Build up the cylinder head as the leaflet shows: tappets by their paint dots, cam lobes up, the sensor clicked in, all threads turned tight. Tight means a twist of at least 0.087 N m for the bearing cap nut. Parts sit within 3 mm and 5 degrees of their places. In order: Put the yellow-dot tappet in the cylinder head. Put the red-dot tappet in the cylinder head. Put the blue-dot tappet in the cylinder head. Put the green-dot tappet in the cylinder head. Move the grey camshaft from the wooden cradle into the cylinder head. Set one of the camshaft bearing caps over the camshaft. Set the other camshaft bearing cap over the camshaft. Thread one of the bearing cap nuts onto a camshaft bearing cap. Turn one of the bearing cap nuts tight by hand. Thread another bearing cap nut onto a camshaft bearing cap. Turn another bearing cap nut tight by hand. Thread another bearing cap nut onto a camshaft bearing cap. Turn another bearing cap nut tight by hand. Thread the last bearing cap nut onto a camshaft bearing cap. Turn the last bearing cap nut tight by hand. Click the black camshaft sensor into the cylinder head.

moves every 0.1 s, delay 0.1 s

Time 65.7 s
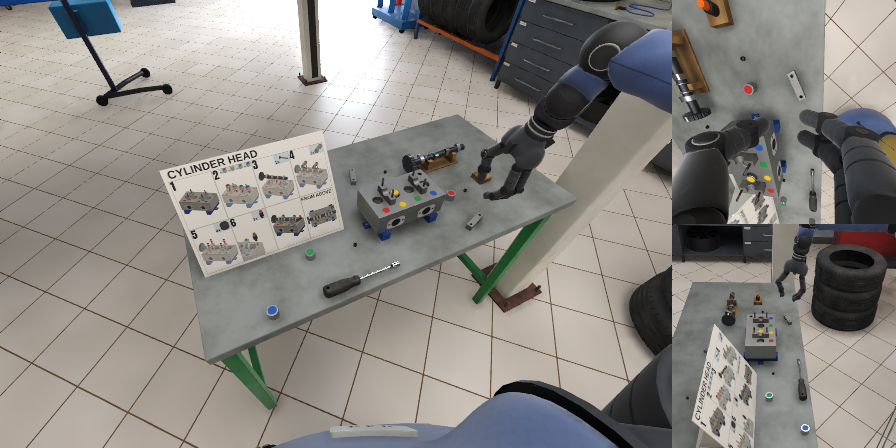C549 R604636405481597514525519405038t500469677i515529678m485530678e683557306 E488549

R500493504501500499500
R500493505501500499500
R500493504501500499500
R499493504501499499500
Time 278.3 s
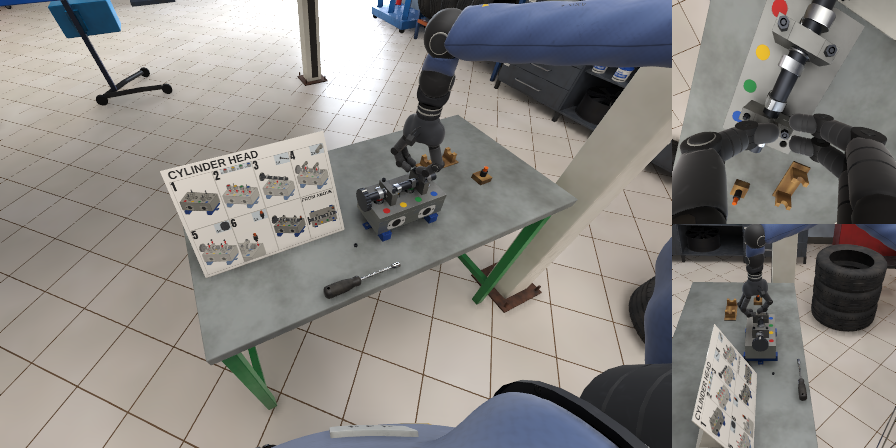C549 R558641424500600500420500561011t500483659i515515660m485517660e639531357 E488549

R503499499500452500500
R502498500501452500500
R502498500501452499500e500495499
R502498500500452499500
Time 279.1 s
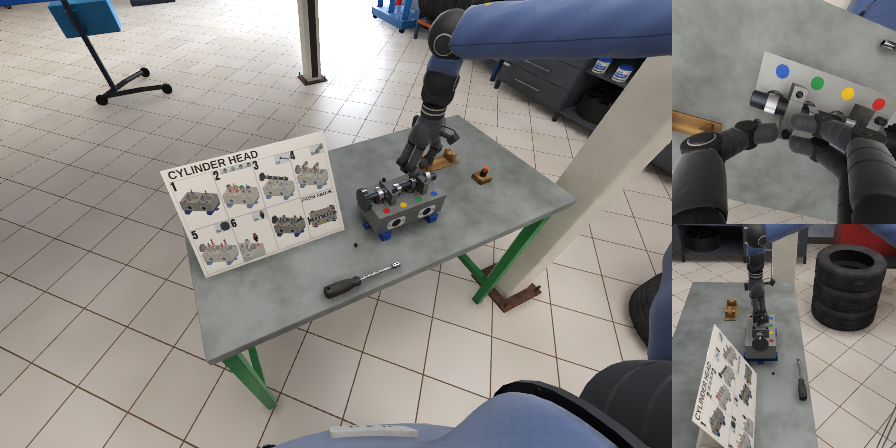C549 R561641425500600500429500430011t500483659i515516660m485517660e639526356 E488549

R500498502500452500500e495493502
R499499502500452500500
R498498502501452499500e494491502
R497498502501452500500
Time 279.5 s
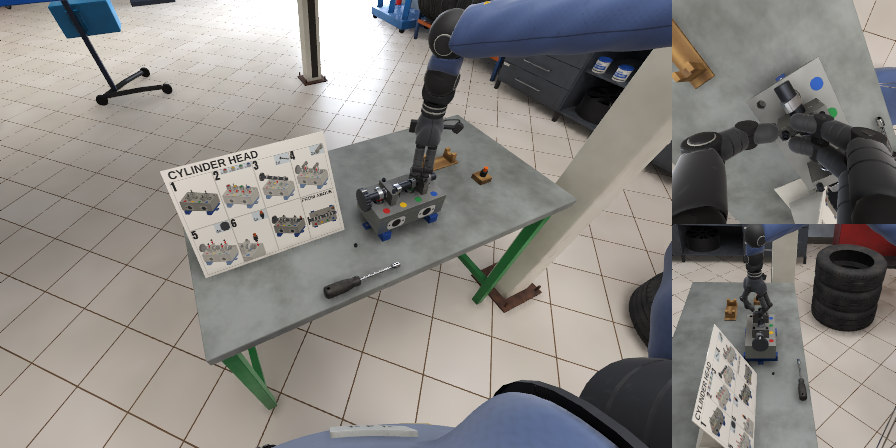C549 R561641427500600500484500401011t500483659i515516660m485517660e637522357 E488549

R497498502500452500500
R498499501500452500500e492492503
R497498501500451500500
R496497500501454500500
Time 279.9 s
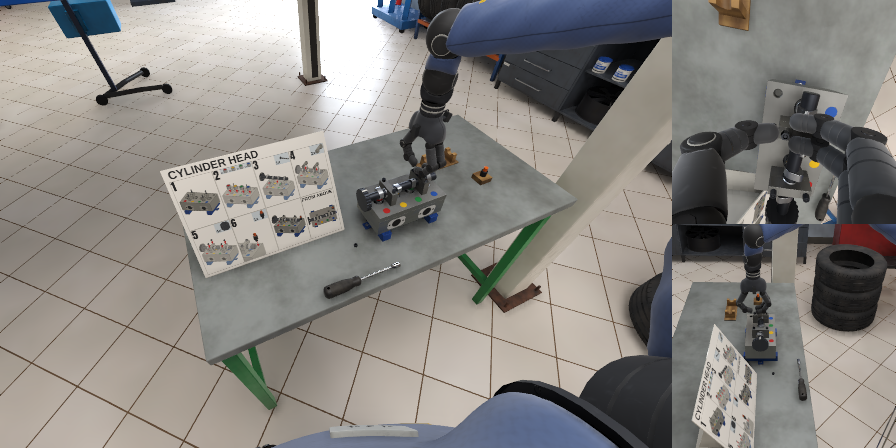C549 R560641428500600500560500420011t500483659i515516660m485517660e634518357 E488549

R497498500501473500500
R499498499500491500500
hold
hold
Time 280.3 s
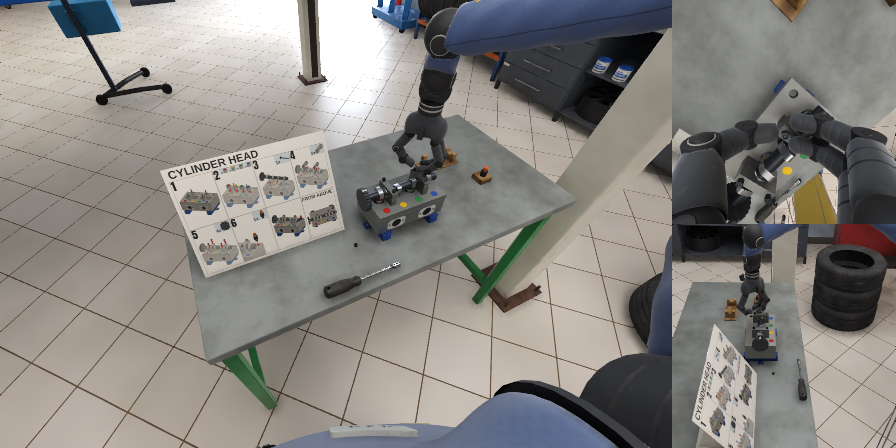C549 R559641429500600501588500453011t500483659i515516660m485517660e633515358 E488549

R499499499500497500500
R497499499500480500500
R496498499501462500500e493491502
R495498498501454500500e491488502
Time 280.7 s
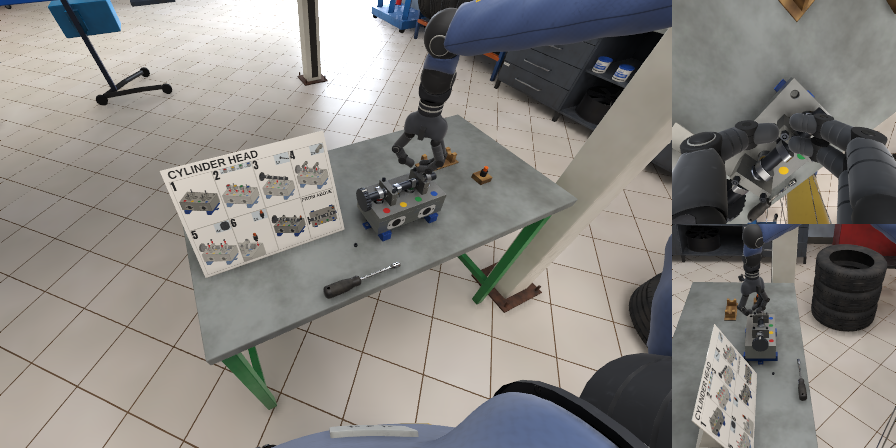C549 R559641429500600500593500464011t500483659i515516660m485517660e632515358 E488549

R495498497500452499500t500505500i500496500m500496500e492493503
R496498497500453499500i500495500m500495500e495499503
R496499497500459500500t500505500m500495500e496498502
R497499497500476500500t500504500i500495500m500500499
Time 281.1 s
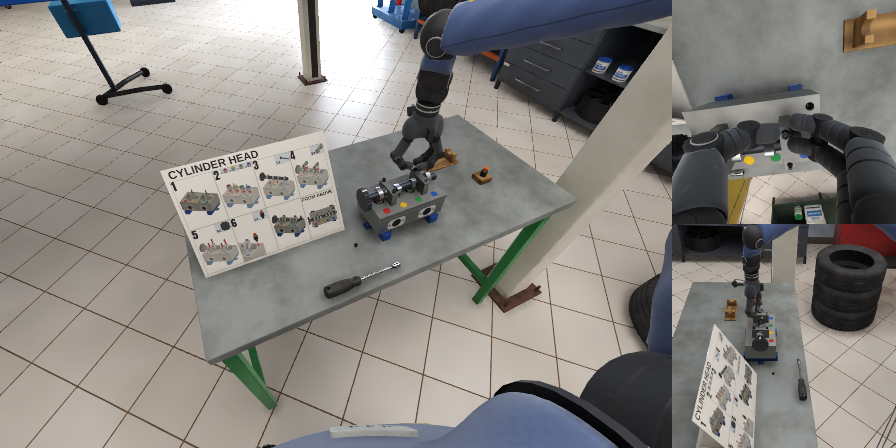C549 R558641428501600501595499532006t500486659i515513660m485514660e629511358 E488549

R498498498500494500500t500504500i500495500
R499498499500503500500t500504500m500500499
R500498499500508500500t500501498i500499499m500495499
R501499500500524500500t500505495i500497497m500491497
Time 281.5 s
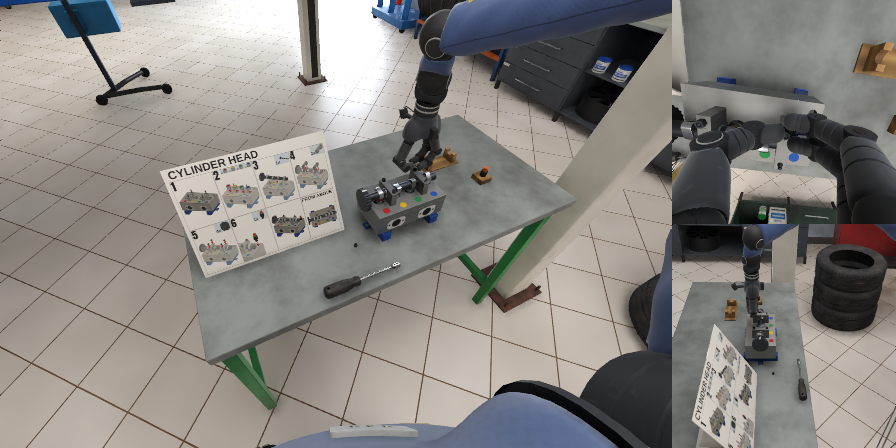C549 R557641428500600500587500550000t500490659i515508660m485515660e629510358 E488549

R502499501500541500500t500510492i500493495m500487494
R503499500500550500500t500512491i500492495m500487493e508515500
R503499500500551500500m500486492
R503499499500551500500t500514491i500495497m500484492e506513500
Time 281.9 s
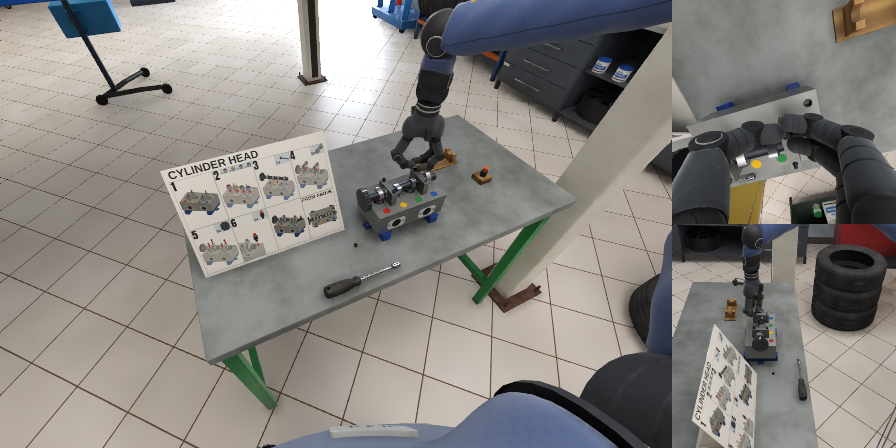C549 R558641429500600500600500500000t500490658i515503656m485515661e631514358 E488549

R503499498501551500500
R503499497501550500500
R503499497500549500500i500495498e507513499
R502499496500549500500
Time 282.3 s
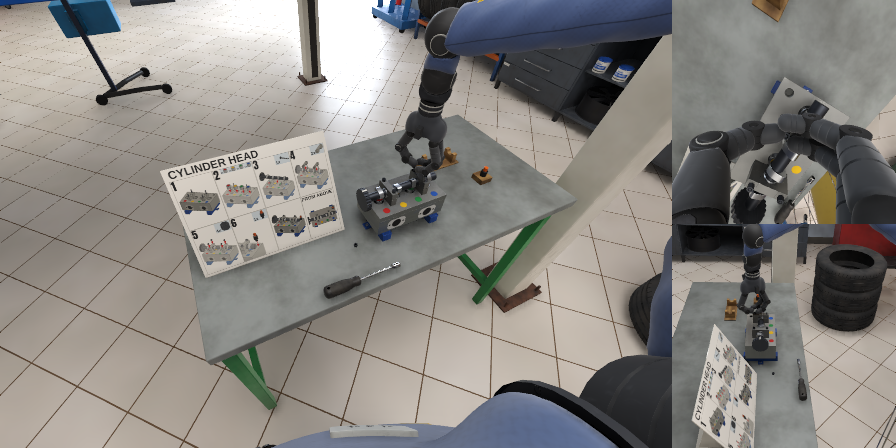C549 R560641428500600501573500432000t500490659i515502656m485515661e635519357 E488549

R501499496500549500500
R501499495500549500500e504511500
R500499495500548500500e503508500
R500499495500548500500e503509500
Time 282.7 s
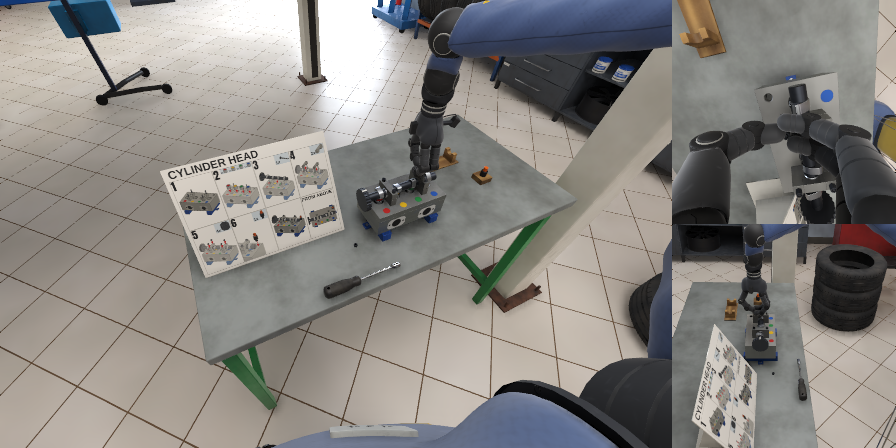C549 R561641427500600500508500400000t500490659i515502657m485515661e637523357 E488549

R499499495500548500500e505511499
R498499495500548500500t500514491i500495497m500482491e503510500
R498499495500548500500e502511501
R497499496500549500500e502510501
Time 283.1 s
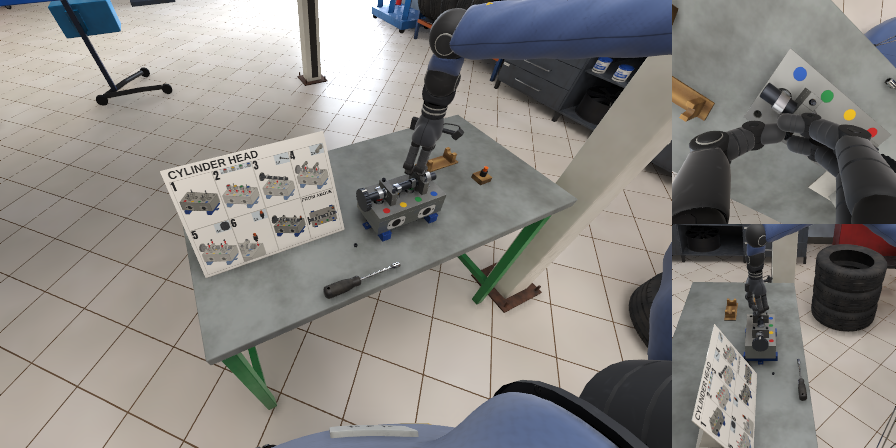C549 R561641426500600500441500419000t500490659i515502657m485515661e639526356 E488549

R496499496500547500500e501508501
R496499497500538500500e498498501
R497500498500527500500e493487502
R498500498500519500500
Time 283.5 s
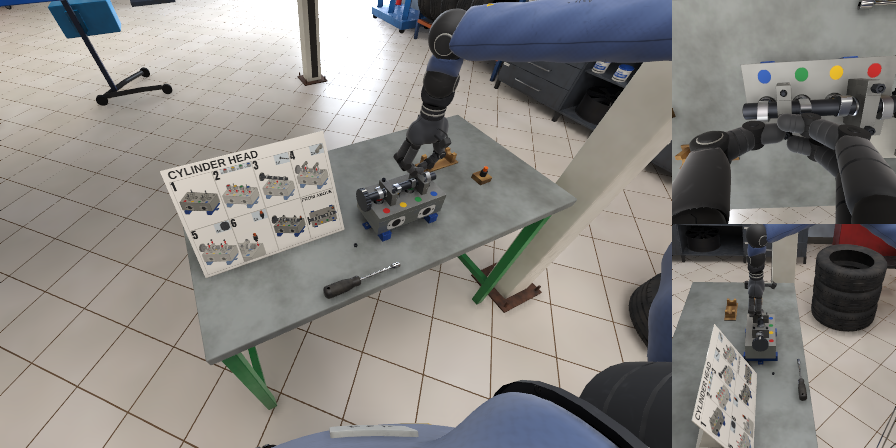C549 R560641425500600501404500473000t500490659i515502657m485515662e639528356 E488549

R498499498500513500500
R499500499500507500500
hold
hold
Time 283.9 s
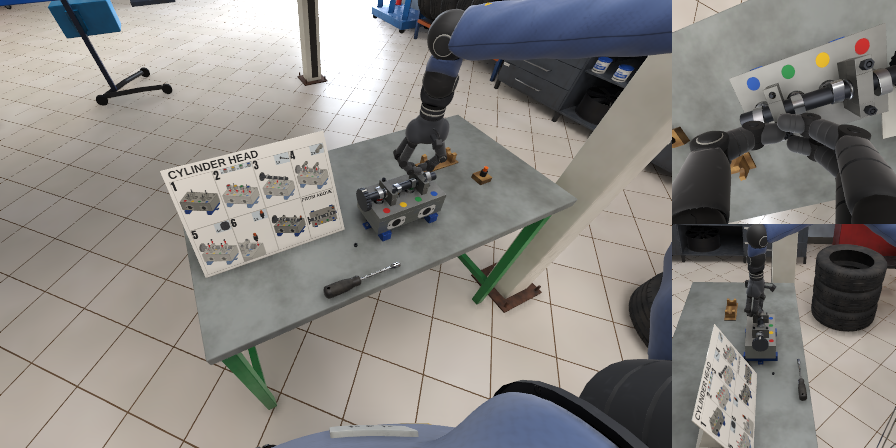C549 R560641424500600501400500494000t500490659i515502657m485515662e639525356 E488549

R499499499500505500500e497499502
R498499499500511500500
R498500499500513500500
R498500499500512500500
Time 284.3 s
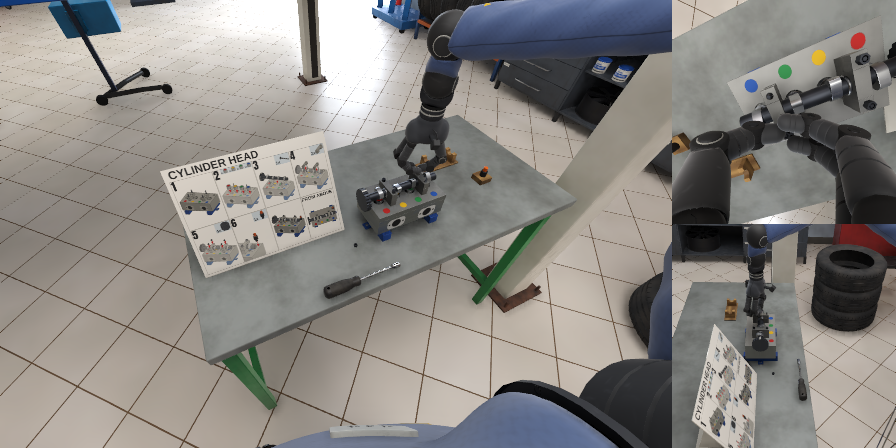C549 R559641424500600501400500502000t500490659i515502657m485515662e639525356 E488549

hold
R499499499500502500500
hold
hold
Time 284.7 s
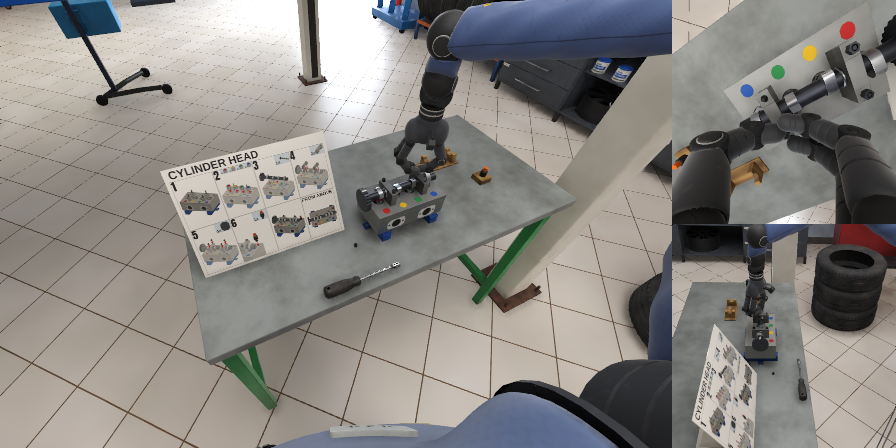C549 R559641424500600501401500513000t500490659i515502657m485515662e639526356 E488549

R499499499500504500500
R498499499500507500500
R498500499500506500500i500494496m500481489
R498499499500503499500t500511493i500496497m500486492
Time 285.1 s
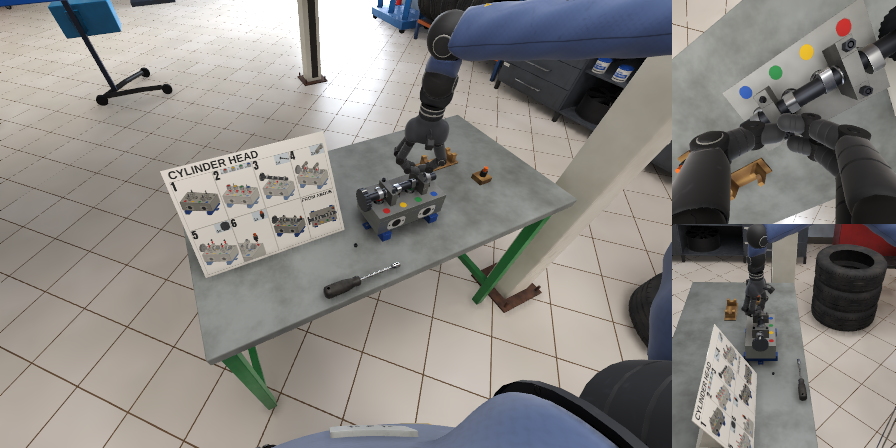C549 R559641424500600501402499519000t500490659i515502657m485515662e639526356 E488549

R499499499t500504498i500499499m500495498
R499499499500499500500t500499500i500501500m500501500
R499499499500498500500t500498500i500502500m500502500
R499499499500497500500t500496500i500503500m500504500
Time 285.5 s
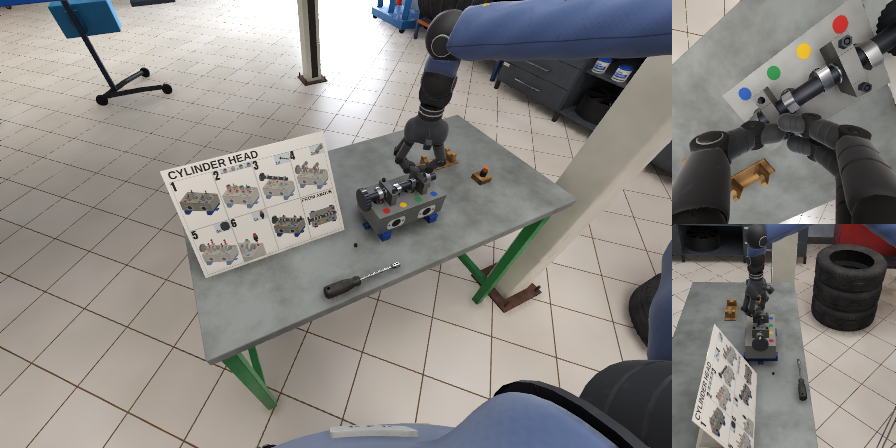C549 R559641424500600501402500521000t500490659i515502657m485515662e639526356 E488549

Rt500495500i500506500m500505500
Rt500493500i500512502m500505499
R500497498i500512503m500501499
Ri500509502m500499499
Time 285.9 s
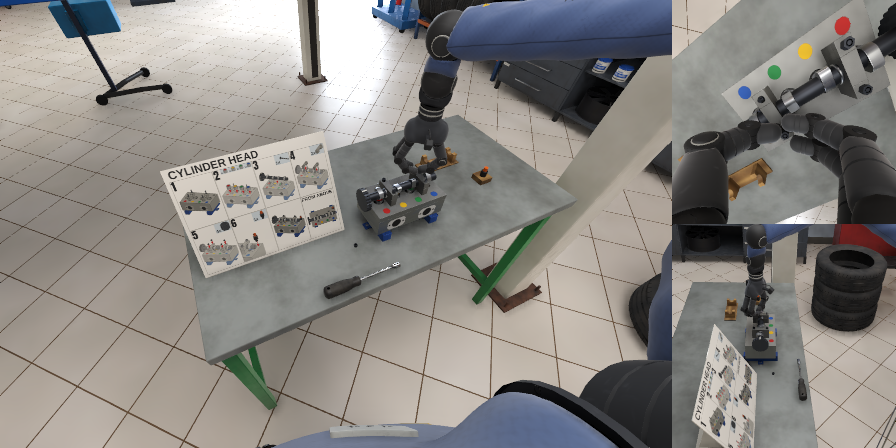C549 R559641424500600501402500518004t500485659i515506657m485519662e639526356 E488549

Rm500498499
hold
R497495498t500496499i500505500m500503499
R495490496500499500500m500503500e497491500
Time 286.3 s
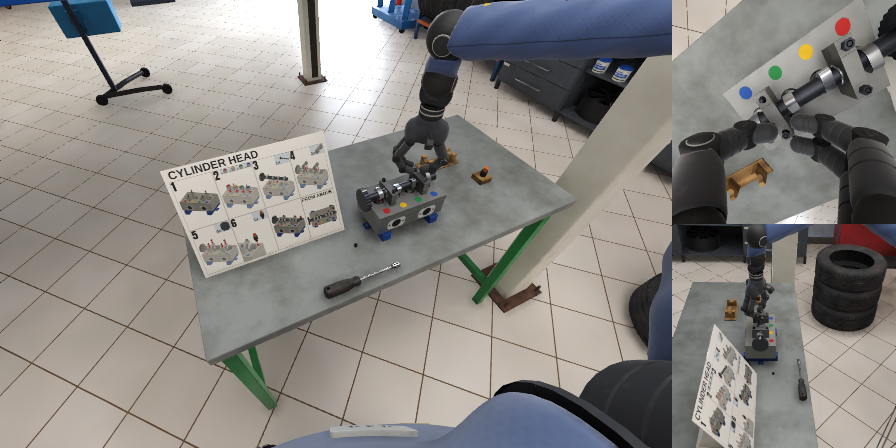C549 R559641424500600501402500518014t500481659i515517660m485518660e639526356 E488549

R489486489500494500500e493480500
R479484481500485500500e491479501
R471487475500475500500e489484503
R468491471500467500500
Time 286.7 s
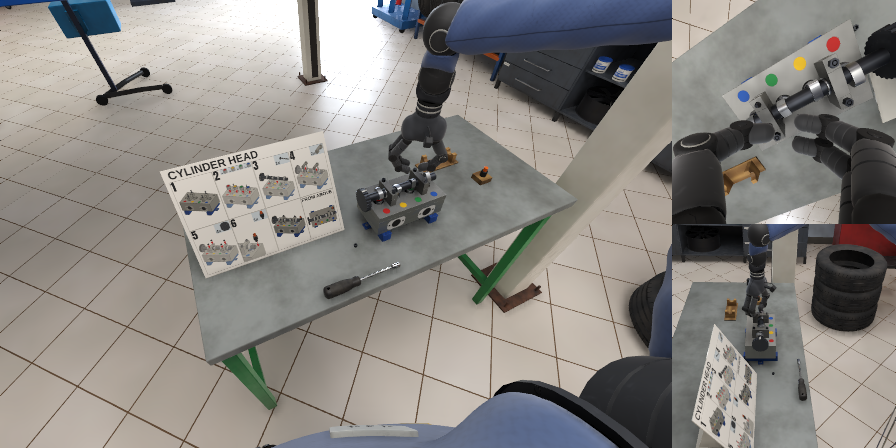C549 R554636420500600501400500508021t500477658i515521660m485521660e636519356 E488549

R469494471499463500500
R470495473499461500500
R470496473500460500500e484490507
R470497473500460500500e484489507
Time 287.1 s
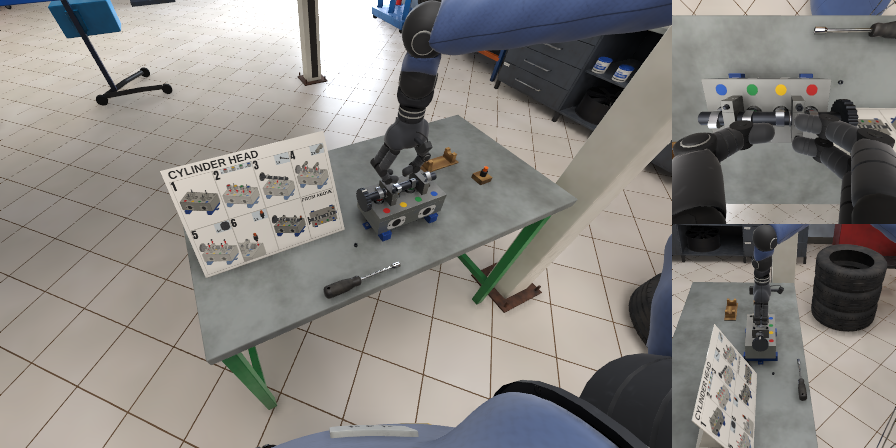C549 R542634408500600501410501456021t500477658i515521660m485521660e631514358 E488549

R471497474499460500500e485492507
R471499474499459500500e483494508
R471499474500460500500e485498508
R471498473500460500500e485502509
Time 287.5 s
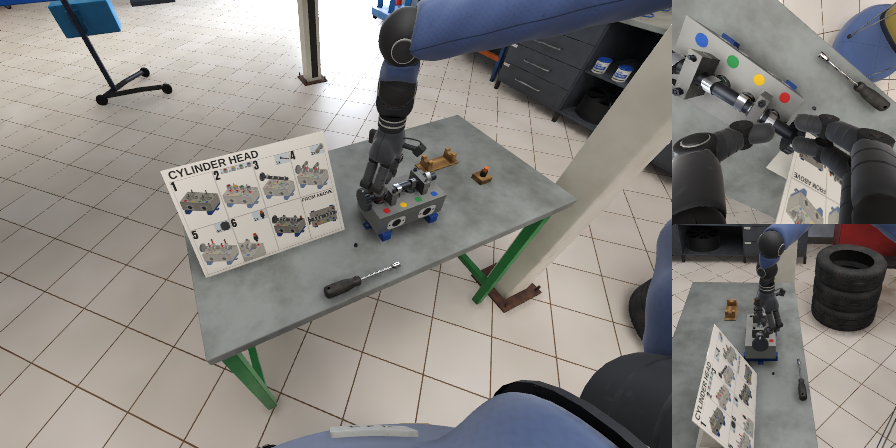C549 R531633399500600501445501416021t500477658i515521660m485521660e624509361 E488549

R471503472499462500500e483504511
R470510472499464500500e479504513
R475520477499468501500e480506512
R484530485500475501500
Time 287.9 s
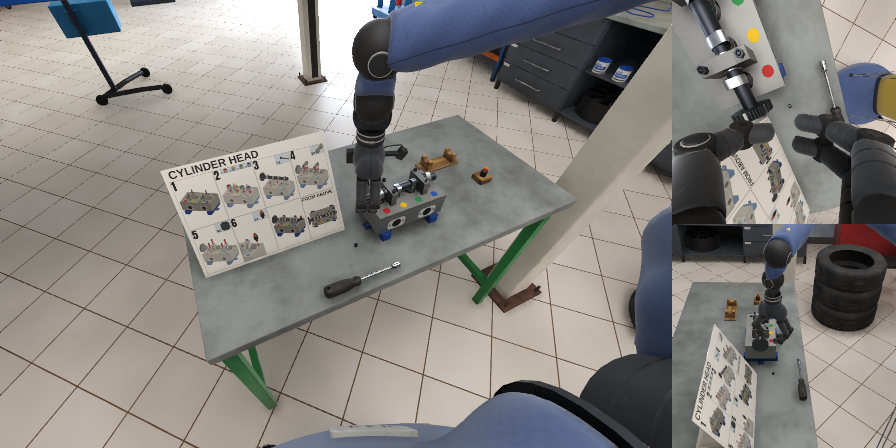C549 R519635387501600501501501400021t500477658i515521660m485521660e614509366 E488549

R493541493500485500500
R498551497
R500556499500499501500e495538512
R500555498e496537510
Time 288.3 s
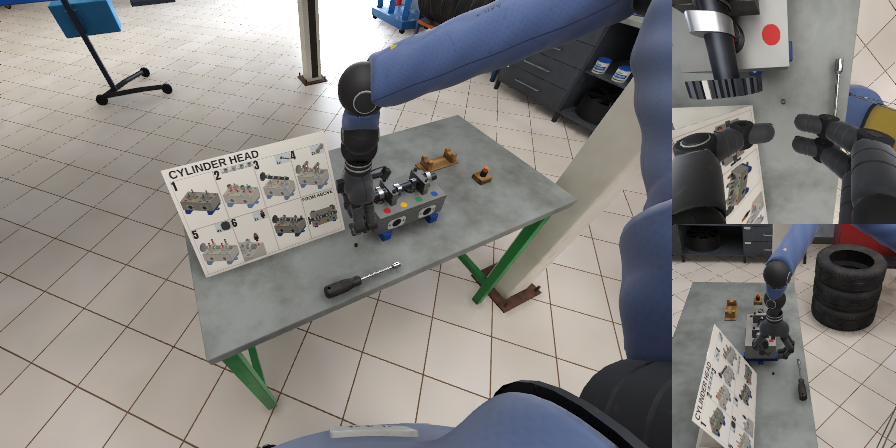C549 R513653383501600500532500405021t500477658i515521660m485521660e608518372 E488549

R500544498e495531508
R500531498
R499515499
R500505499
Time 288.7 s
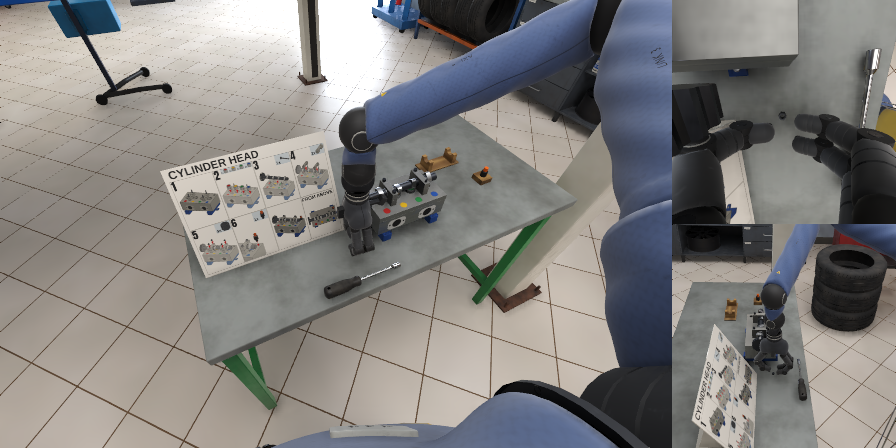C549 R513673382500600500533500405021t500477658i515521660m485521660e604531376 E488549

hold
hold
hold
hold
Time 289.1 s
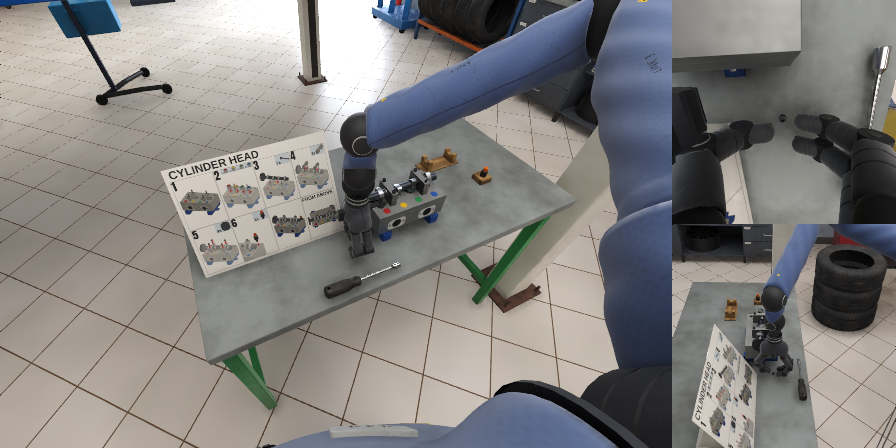C549 R513675382500600500532500405021t500477658i515521660m485521660e605532376 E488549

R499502499t500502500m500499500
R499505499t500504499i500498499m500497499
R500507499t500502500i500499500m500499499e501511501
R500507500t500503499i500498499m500498499e505515500
R500505499t500505498i500496499m500496498e508517499
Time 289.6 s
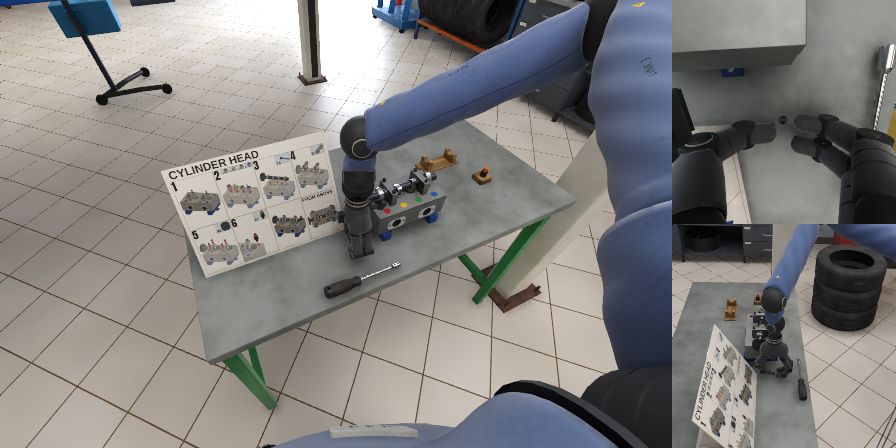C549 R513677382500600500532500405017t500480658i515520659m485520660e605534376 E488549

R500502499t500506497e506515499
Rt500504499m500496499e505509499
Rt500496503i500501502m500502502
Rt500494503i500502502
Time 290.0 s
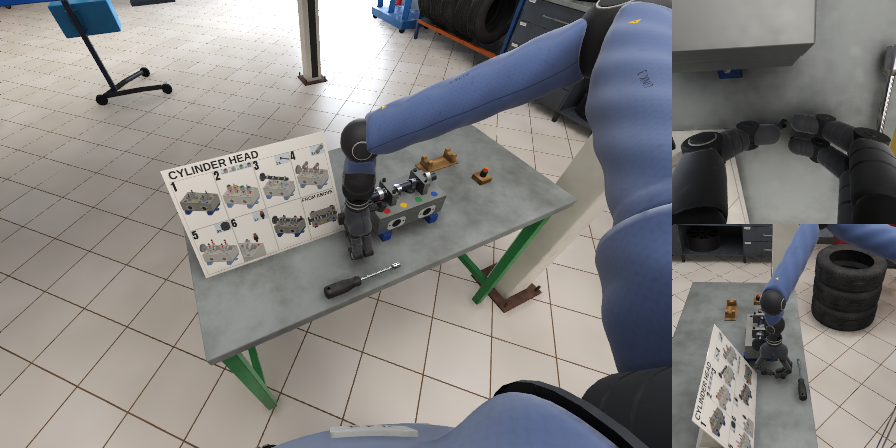C549 R513679383500600500532500405010t500485656i515517658m485516658e607539376 E488549

R499499499
hold
hold
hold
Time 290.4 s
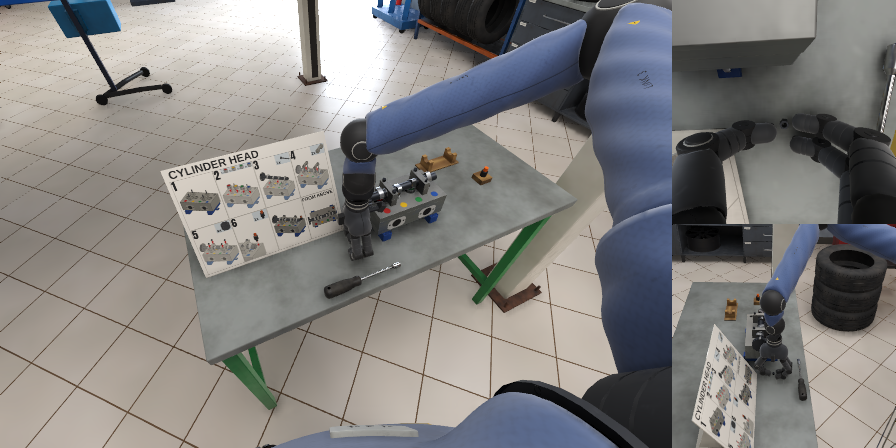C549 R513679383500600500532500405017t500479658i515519660m485519660e607539376 E488549

hold
R499500499
R499501499
R499499499
hold
hold
hold
Ri500501500
hold
Rm500501500
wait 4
R500498499
R500497498
R500496497500499500500t500504500i500496500m500496500
R500496498t500505500i500495500m500495500
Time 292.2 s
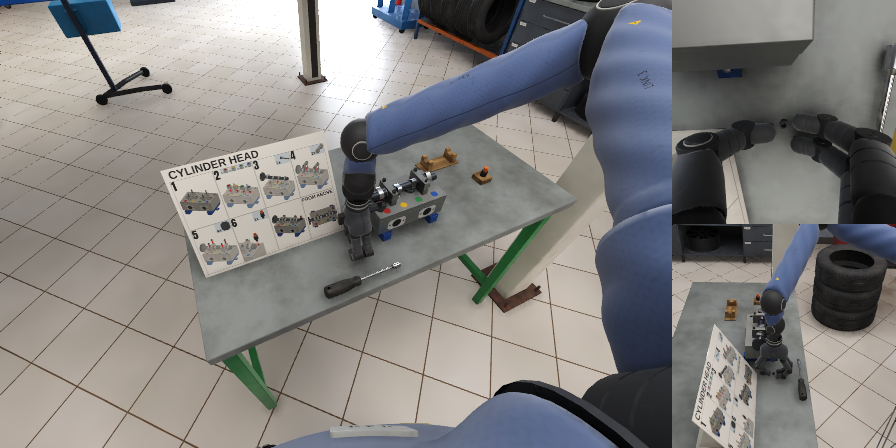C549 R513678382500600500532500405018t500479658i515519660m485519660e607539376 E488549

Rt500505500
Rt500504500i500495500m500495500
Rt500503500i500495500m500495500
Rt500503500i500495500m500495500
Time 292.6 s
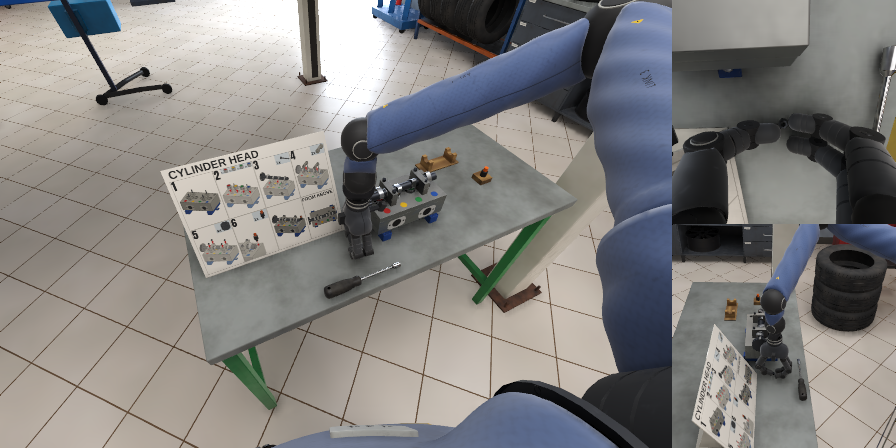C549 R514678382500600500533500406006t500485658i515514660m485514660e607539376 E488549

Rt500503500i500495500m500495500
Rt500499500i500499500m500500499
Rt500501498i500498498m500500499
Rt500503497i500497497m500499498
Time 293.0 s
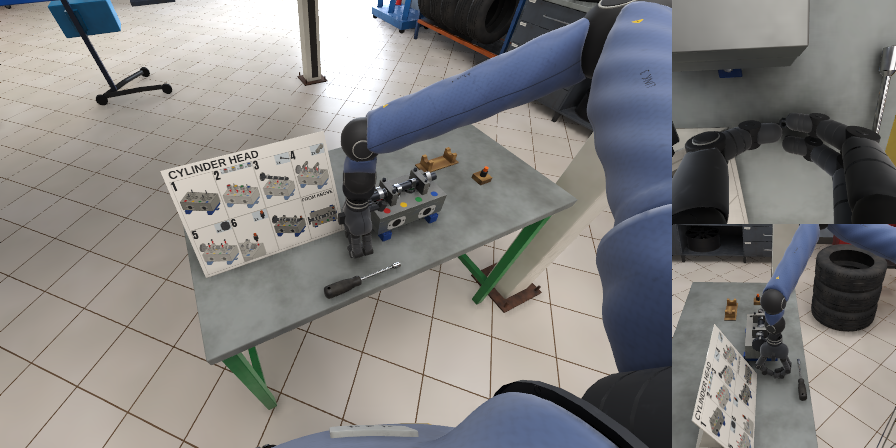C549 R514678382500600500533500406002t500486659i515511661m485509660e607539376 E488549

Rt500504497i500497498m500498499
hold
Rt500504498i500495498m500498500
hold
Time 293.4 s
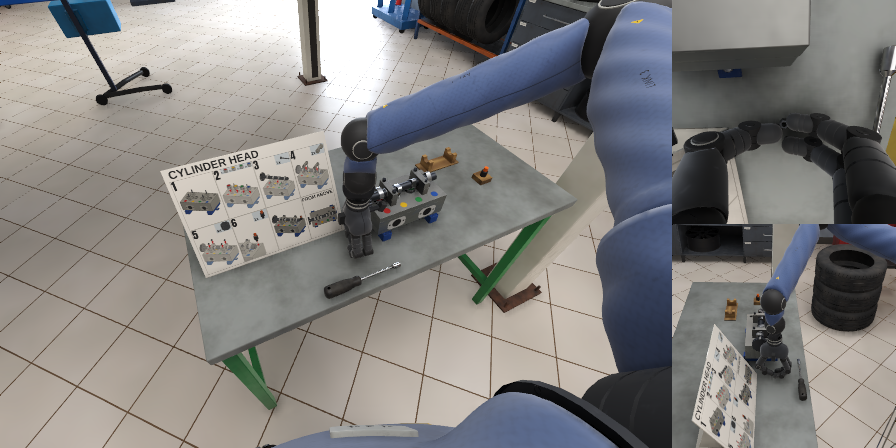C549 R514678382500600500533500406001t500486658i515512660m485508658e607539376 E488549

hold
Ri500494497m500499500
hold
hold
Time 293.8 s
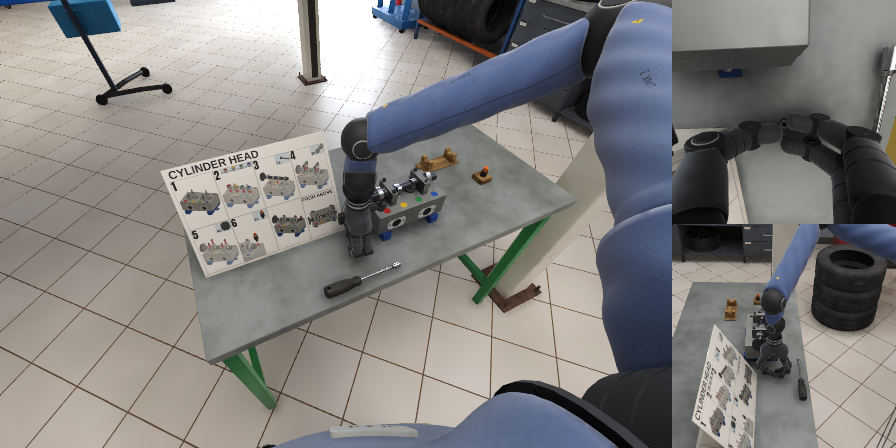C549 R514678382500600500533500406000t500487658i515512661m485507658e607539376 E488549

R499490499
R499480499
R499463499
R499450499500499500500e508470492
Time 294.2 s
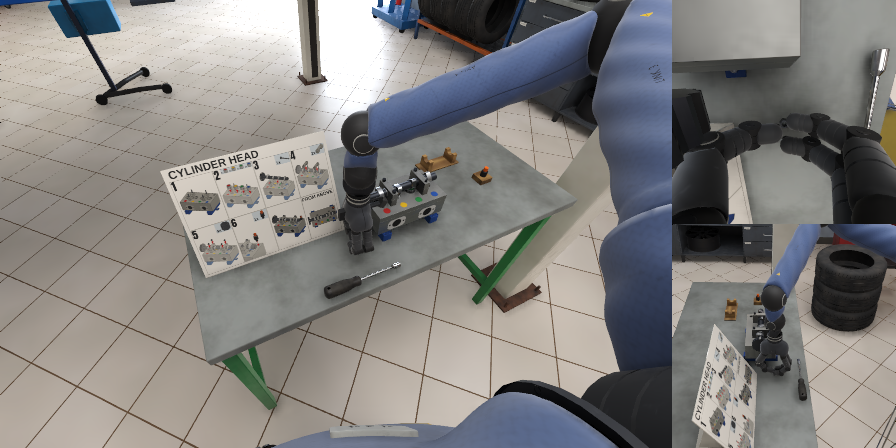C549 R514672382500600500533500406000t500487658i515512661m485507658e608537375 E488549

R501444501500494499500e510463490
R505446502500487499500e512466488
R512449506500478499500e519468484
R518453510500470500500e520473482
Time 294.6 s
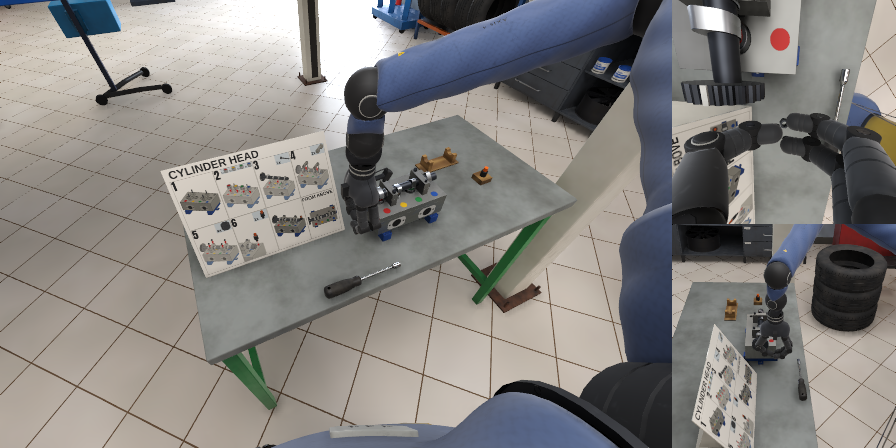C549 R516650383500600501546501411000t500487658i515512661m485507658e613522371 E488549

R523459513499465499500e523476481
R526464516499463499500e523479481
R529473517500462499500e522486482
R531480517500462499500e522490483
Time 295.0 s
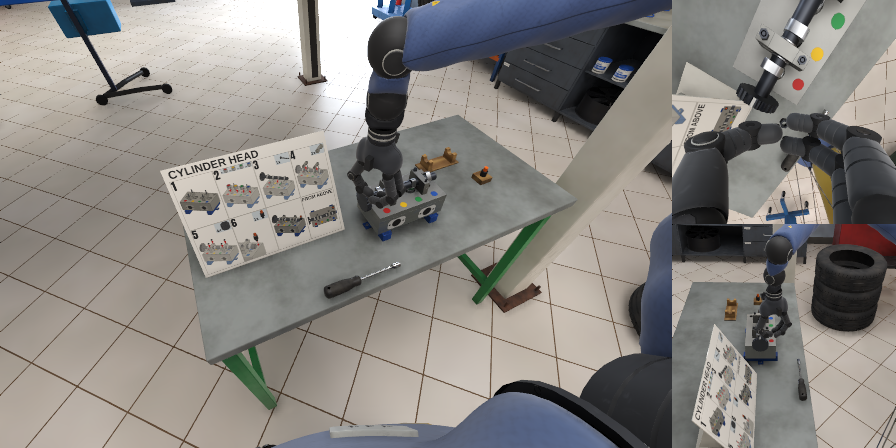C549 R526633390500600500584501445000t500487658i515512661m485507658e622511363 E488549

R534488518500462499500e524495483
R534493519500463500500t500504499i500493496e523498484
R537499520500462500500e520501486
R538503521500462499500e519503488
